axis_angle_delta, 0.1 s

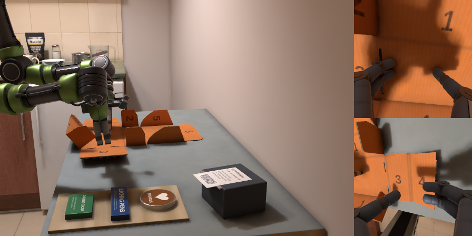R 477 -224 74, 9 30 -95, 8 -95 -29, 36, tips 0 -29 129, 12 24 129, -12 23 129. L 483 45 19, 0 1 -100, 7 -100 -1, 72, tips 0 46 145, 12 -43 146, -12 -43 146. Base. Camera 522 -1341 444, 15 95 -27, 99 -16 0

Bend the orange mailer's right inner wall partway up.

right position: 0.1 -3.0 -3.8; rotation: 0.02 1.00 0.00 2.3; gripper: 4.0; thumb: 0.0 0.0 0.0; index: 0.0 0.3 0.0; middle: 0.0 0.5 0.1
left position: 0.0 0.0 -0.8; rotation: -0.98 0.02 0.22 0.4; gripper: 5.7; thumb: 0.0 -0.3 0.0; index: 0.0 0.0 0.1; middle: 0.0 0.8 0.0
base: 0.0 0.0 0.0
